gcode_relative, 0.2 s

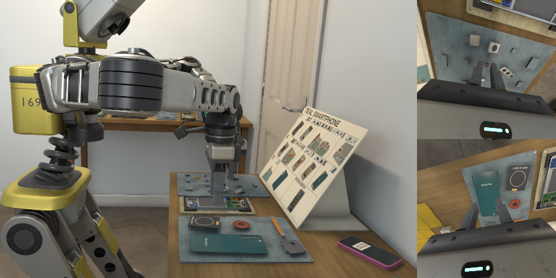R 374 -217 126, 0 0 -100, -6 100 0, 40. L 435 164 44, 0 0 -100, -100 -5 0, 18. Base. Camera 308 -992 423, 5 97 -22, 100 -4 5

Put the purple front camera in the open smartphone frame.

T2 G91 G1 X-3.3 Y10.3 Z-7.3
